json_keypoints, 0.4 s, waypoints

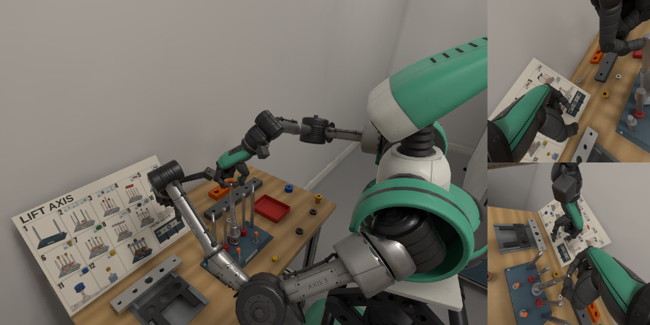R 491 105 1016, 0 -1 -100, 90 43 -1, 0, tips 18 36 107, 19 55 108, 6 45 62, -10 43 56, -22 42 51. L 605 218 962, 0 0 -100, -71 70 0, 19, tips 15 -23 124, 15 -70 125, 6 -43 74, -10 -40 66, -22 -39 60. Base. Camera 160 678 1498, 39 -77 -51, -89 -46 1
{"right": {"points": [491.3, 107.0, 1136.4, 482.4, 100.9, 1016.5, 500.4, 109.5, 1016.4], "thumb": [17.8, 35.6, 106.6], "index": [18.6, 55.0, 108.3], "middle": [6.5, 45.3, 62.5], "ring": [-10.0, 43.2, 55.8], "little": [-22.1, 42.0, 50.9]}, "left": {"points": [605.7, 218.2, 1082.0, 591.5, 231.3, 962.0, 618.9, 204.2, 962.0], "thumb": [14.9, -23.4, 123.9], "index": [15.2, -70.4, 125.0], "middle": [6.1, -43.3, 74.0], "ring": [-9.7, -40.3, 66.3], "little": [-21.6, -38.8, 59.7]}, "base": [0.0, 0.0, 0.000]}

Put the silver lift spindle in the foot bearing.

{"right": {"points": [491.3, 103.9, 1132.1, 482.2, 99.0, 1012.1, 500.4, 107.6, 1012.1], "thumb": [18.8, 48.5, 99.6], "index": [21.4, 42.0, 99.4], "ring": [-10.1, 43.4, 55.7], "little": [-21.3, 41.1, 50.9]}, "left": {"points": [604.9, 218.1, 1082.3, 591.2, 231.3, 962.3, 618.4, 204.4, 962.3], "thumb": [15.0, -23.7, 123.9], "index": [15.1, -70.1, 124.9], "middle": [6.7, -43.4, 73.6], "ring": [-9.8, -40.6, 65.4], "little": [-21.4, -38.8, 59.8]}, "base": [0.2, 0.1, -0.001]}
